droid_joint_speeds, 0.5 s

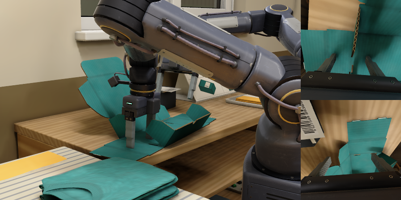R joints 36 54 66 87 -51 73 125, 519 -146 85, -1 35 -94, -100 -3 0, 110. L joints 30 52 58 108 -71 70 63, 448 141 15, 5 0 -100, 3 -100 0, 80. Torso joints 442. Base. Camera -134 952 326, 55 -81 -20, -83 -56 1

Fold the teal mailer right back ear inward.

[-0.01, 0.07, -0.11, 0.10, -0.08, -0.16, 0.03, 0.00, 0.00, 0.00, 0.00, 0.00, 0.00, 0.00, 0.00, 0.27, 0.000, 0.000, 0.000, 0.000]
